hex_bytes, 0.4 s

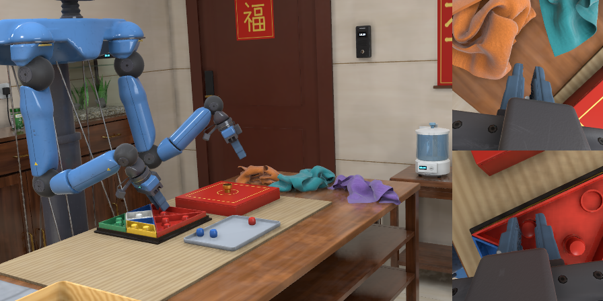R -246 517 1928, 40 85 34, 64 0 -77, 22. L 36 434 2312, 44 90 1, -2 2 -100, 13. Base. Camera 1386, -1 18 98, 100 6 0

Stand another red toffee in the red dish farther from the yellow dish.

7F37FF8138008008009C6800800800800800800DB5800800800
